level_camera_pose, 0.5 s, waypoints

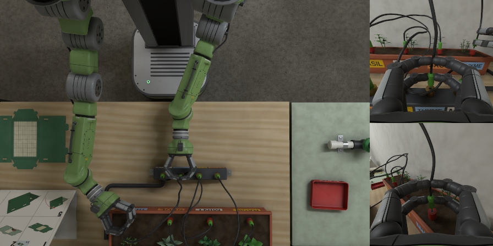R -215 1016 -338, 71 -3 -71, -71 4 -71, 0, tips 19 -8 130, 18 6 130, -18 11 128, -18 -12 129. L -43 1070 -186, -1 -4 -100, -100 0 1, 0, tips 19 9 130, 18 -5 130, -18 -12 129, -18 11 129. Base. Camera 1183, -2 100 2, 100 2 0
R446754165571497429429504429000t500500500i500500500m500500500r500500500 L489767203499496400400500501000t500500500i500500500m500500500r500500500 B500500500

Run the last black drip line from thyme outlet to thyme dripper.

R446756165t500517487i500474479m500477483r500525482 L489770203t500483487i500525480m500524482r500476483
